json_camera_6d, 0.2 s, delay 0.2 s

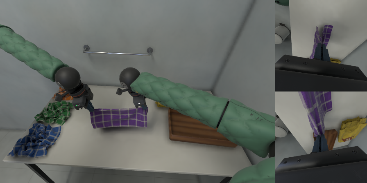R 35 76 706, 31 62 72, -8 -74 67, 2. L -231 85 686, 18 66 73, -8 -73 68, 3. Base. Camera 745, 2 -77 -64
{"right": {"position": [0.035, 0.076, 0.706], "rotation": [-0.947, 0.265, 0.182, -0.077, -0.736, 0.673], "gripper": 0.002}, "left": {"position": [-0.231, 0.085, 0.686], "rotation": [-0.980, 0.180, 0.083, -0.077, -0.730, 0.679], "gripper": 0.003}, "base": [0.000, 0.000, 0.000]}

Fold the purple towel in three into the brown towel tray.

{"right": {"position": [0.080, 0.023, 0.666], "rotation": [-0.948, 0.229, 0.219, -0.035, -0.763, 0.645], "gripper": 0.000}, "left": {"position": [-0.187, 0.026, 0.654], "rotation": [-0.983, 0.143, 0.115, -0.036, -0.765, 0.643], "gripper": 0.005}, "base": [0.000, 0.000, 0.000]}
